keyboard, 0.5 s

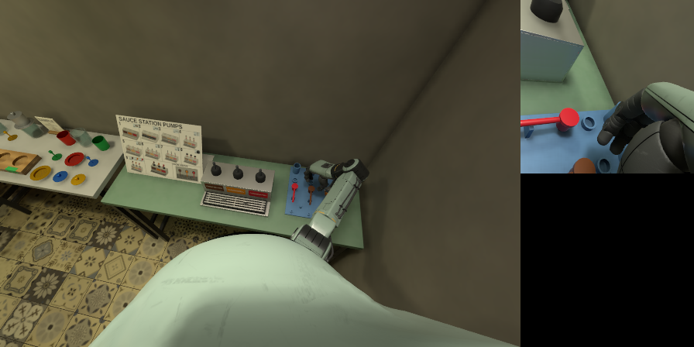R 253 852 521, 0 100 0, -56 0 83, 45, tips 19 24 148, 31 88 150, 8 89 150, -13 49 80. Base. Head -8 56. Camera 945, 0 83 56, 100 0 0

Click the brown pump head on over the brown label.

> a4 f30 s3 q1 x1
